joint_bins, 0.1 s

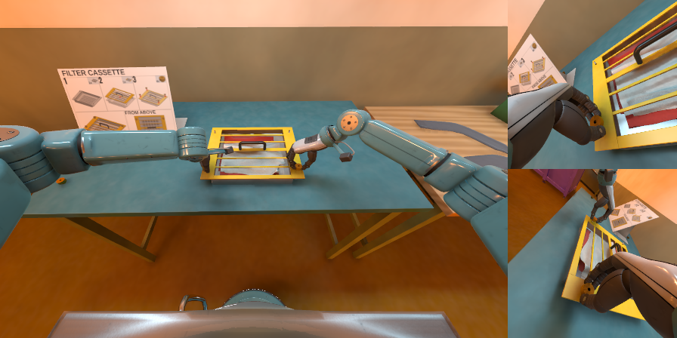R joints 69 40 -68 82 91 -60 -38, 541 -163 61, -1 -1 -100, 34 94 -1, 17, tips 16 30 124, 24 62 125, 7 62 125. L joints 88 35 -101 103 42 -82 101, 539 174 59, 0 1 -100, -91 -40 0, 17, tips 16 -28 124, 24 -59 125, 6 -61 125. Torso joints 329. Base. Head 0 50. Camera 137 0 520, 64 0 -77, 0 -100 0

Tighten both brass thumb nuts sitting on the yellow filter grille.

121 132 131 144 92 132 183 6 128 128 128 128 128 128 128 128 128 130 137 124 129 130 155 96 6 128 126 127 128 129 127 127 129 127 129 128 128 128 128 128
